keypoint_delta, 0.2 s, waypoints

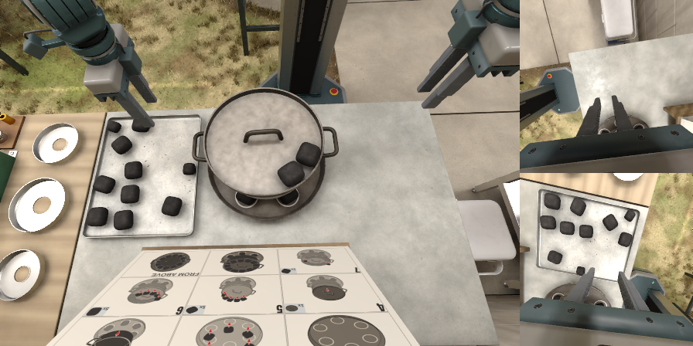R -270 468 328, 0 100 0, -7 0 100, 55. L 312 400 304, 0 100 0, 2 0 -100, 27. Camera 1426, -3 94 34, 100 3 0

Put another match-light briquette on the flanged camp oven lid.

R436548533491501499508501500 L500500500
